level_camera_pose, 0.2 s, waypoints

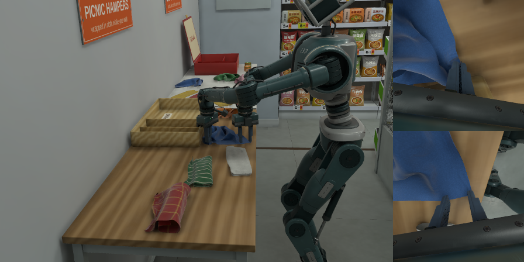R 195 687 1782, 1 100 -1, 97 -1 22, 34. L 25 680 1785, 0 100 -1, -59 -1 -81, 2. Base. Camera 706, -1 34 94, 100 4 0
R549672695501600499597499522034 L506670696500600499441499419002 B500500500

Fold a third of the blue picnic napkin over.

L506670696501600500441500419000
